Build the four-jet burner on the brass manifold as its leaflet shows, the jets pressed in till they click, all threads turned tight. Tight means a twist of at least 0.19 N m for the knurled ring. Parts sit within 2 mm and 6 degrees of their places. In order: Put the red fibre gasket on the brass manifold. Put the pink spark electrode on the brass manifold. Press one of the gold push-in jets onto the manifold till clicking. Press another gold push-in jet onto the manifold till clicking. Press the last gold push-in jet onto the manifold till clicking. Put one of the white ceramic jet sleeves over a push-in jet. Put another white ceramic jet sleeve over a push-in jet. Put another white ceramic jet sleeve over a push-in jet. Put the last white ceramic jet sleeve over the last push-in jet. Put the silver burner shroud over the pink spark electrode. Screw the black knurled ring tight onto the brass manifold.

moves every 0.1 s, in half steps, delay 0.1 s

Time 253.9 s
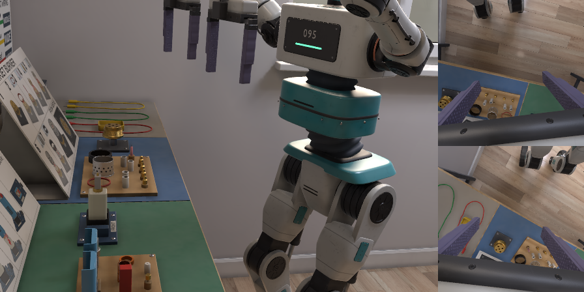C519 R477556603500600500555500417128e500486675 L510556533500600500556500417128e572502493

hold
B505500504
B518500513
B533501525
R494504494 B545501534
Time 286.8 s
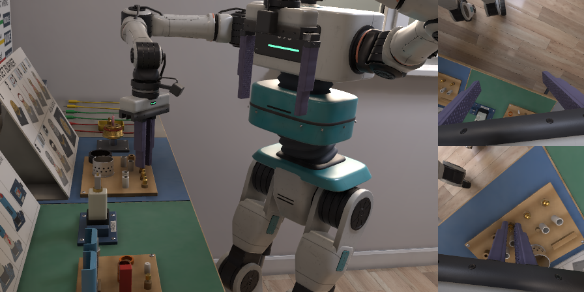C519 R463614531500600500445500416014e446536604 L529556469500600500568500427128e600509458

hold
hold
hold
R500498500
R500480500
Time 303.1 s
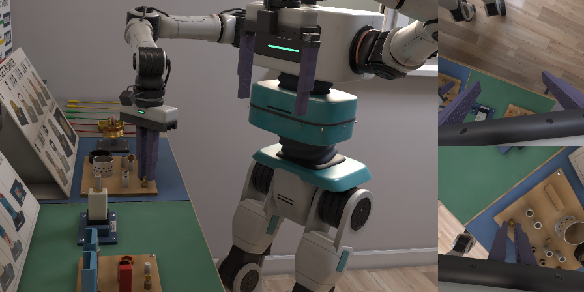C519 R468614512500600500416500555014e453535584 L529556469500600500568500427128e600509458

hold
R500500500500500500486
hold
hold
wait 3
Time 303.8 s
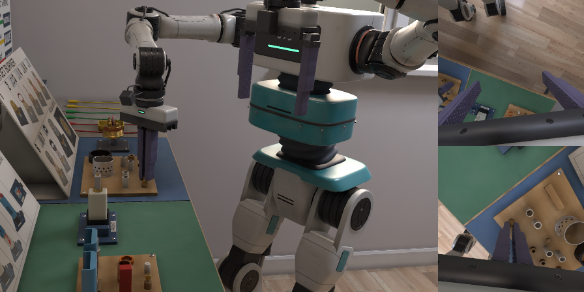C519 R468614512500600500416500555006e453535584 L529556469500600500568500427128e600509458

R499488502
R498464503
R491444518
R482434545
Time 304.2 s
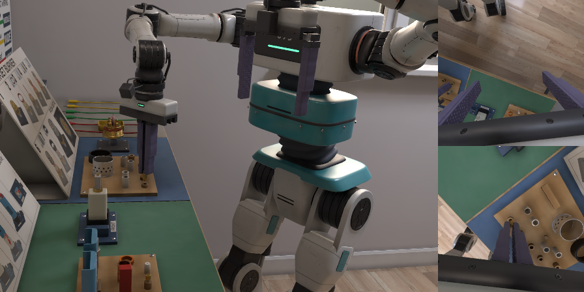C519 R467607513499600500416500555006e452532587 L529556469500600500568500427128e600509458

R473436568
R468446583
R465458591
R463468595
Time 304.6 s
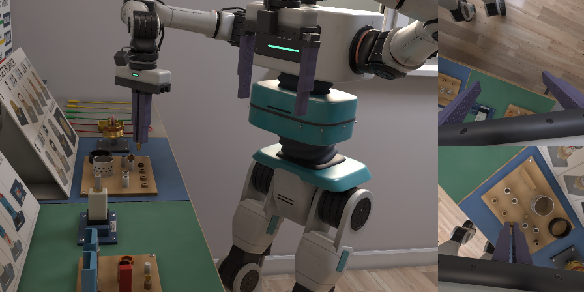C519 R460595530500600499416500555006e447526605 L529556469500600500568500427128e600509458

R461474598
R461478598
R460480600e505496599
R460484600e512498596
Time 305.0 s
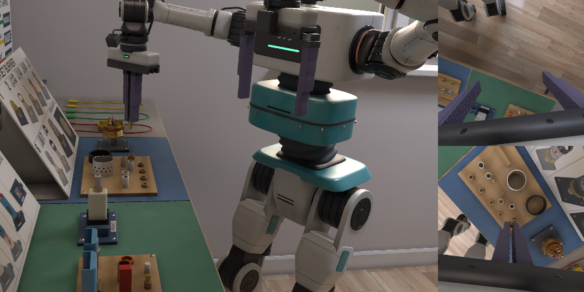C519 R451590552500600499416500555006e446526628 L529556469500600500568500427128e600509458

R460490600
R460494600
R461496598
R463500595
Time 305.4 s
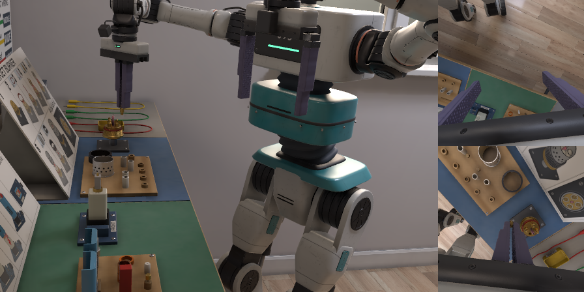C519 R442588574500600499416500555006e451528649 L529556469500600500568500427128e601509458

R470512576
R482530548
R491544523
R496552507
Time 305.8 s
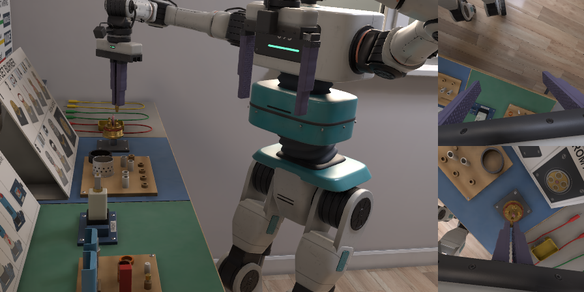C519 R437594586500600500416500555006e455532659 L529556469500600500568500427128e601509458

R499544502
hold
R500504500
hold
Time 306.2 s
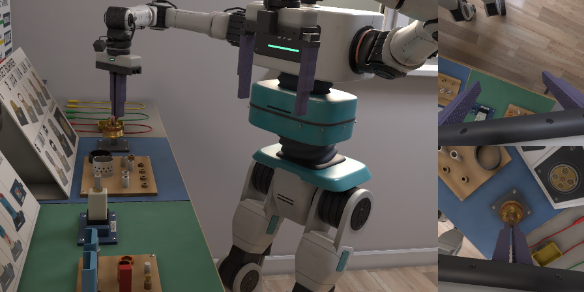C519 R437600586500600500416500555006e455533659 L529556469500600500568500427128e600509458

hold
R500504500
R501506498
R501508498
R500508500
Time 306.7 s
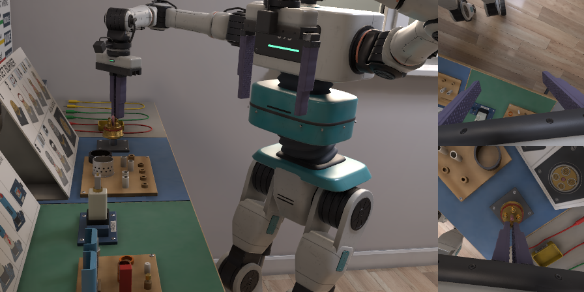C519 R437601586500600500416500555006e455533659 L529556469500600500568500427128e600509458

hold
hold
hold
hold
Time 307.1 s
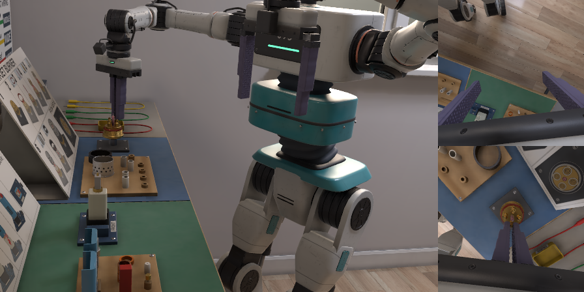C519 R437601586500600500416500555006e455534659 L529556469500600500568500427128e600509458

R500508500
R500516500
R500518500
R500524500
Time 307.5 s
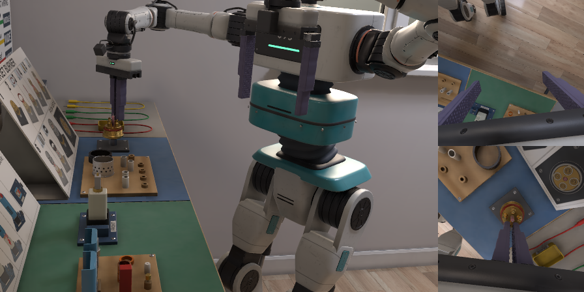C519 R437602586499600500416500555006e455534659 L529556469500600500568500427128e600509458

hold
hold
R500514500
R500508500
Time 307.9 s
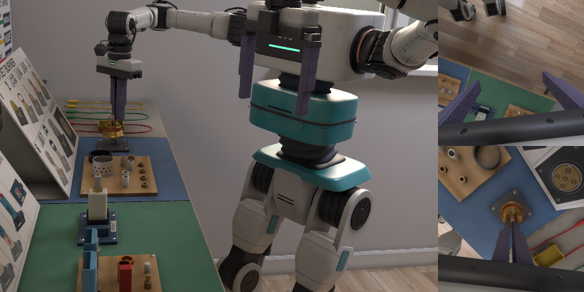C519 R437602586499600500416500555006e455534659 L529556469500600500568500427128e601509458

R500502500
R498496499
hold
hold
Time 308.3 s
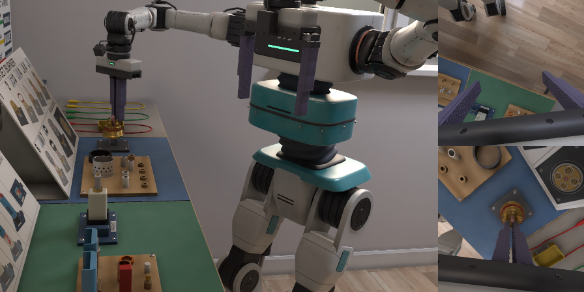C519 R437602586500600500416500555006e455534659 L529556469500600500568500427128e600509458

R498496499499500502517
hold
R498496499500500500500
hold
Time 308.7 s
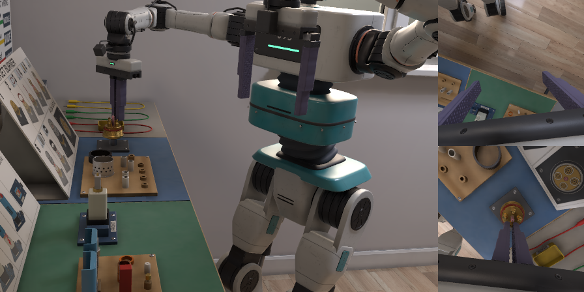C519 R437602586500600500416500555011e455534659 L529556469500600500568500427128e600509458

hold
R502500501
R502496501
R502480501
R501462498
